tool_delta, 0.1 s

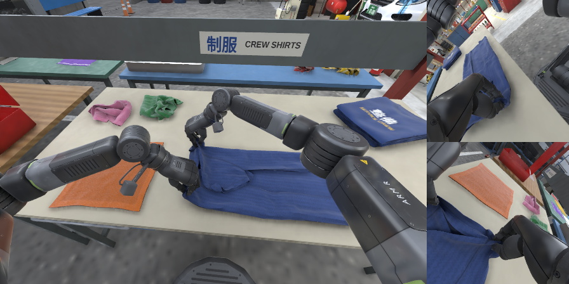R -67 485 438, 0 100 0, -100 0 9, 0, tips 15 38 124, 21 51 126, 3 49 127, -13 47 121, -27 49 110. L -84 485 239, 0 100 0, -100 0 9, 0, tips 14 -37 124, 21 -51 126, 5 -51 126, -13 -47 121, -28 -49 109. Base. Head 5 44. Camera 1355, 0 74 68, 100 0 0

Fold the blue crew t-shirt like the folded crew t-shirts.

R499486473500500500501t506543474i497473486m503486491r500500500l500501500 L500486473500500500500t507456474i498524487m501516492r500501500l500500500 B500500500
